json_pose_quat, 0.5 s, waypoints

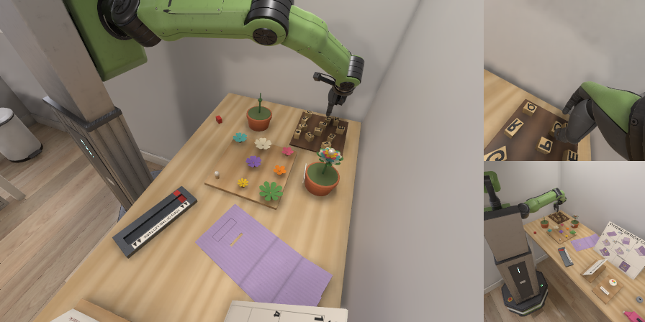R 445 -621 72, 0 4 -100, 99 14 1, 19, tips 15 23 125, 15 71 125, 6 44 74, -10 40 66. Base. Camera -318 -768 565, 55 39 -74, 58 -81 -1
{"arm": {"position": [0.445, -0.621, 0.072], "rotation": [0.012, -0.656, -0.755, -0.016], "gripper": 0.019, "thumb": [0.015, 0.023, 0.125], "index": [0.015, 0.071, 0.125], "middle": [0.006, 0.044, 0.074], "ring": [-0.010, 0.040, 0.066]}, "base": [0.000, 0.000, 0.000]}

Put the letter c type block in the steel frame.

{"arm": {"position": [0.441, -0.625, 0.055], "rotation": [-0.012, -0.660, -0.751, 0.009], "middle": [0.006, 0.044, 0.075]}}
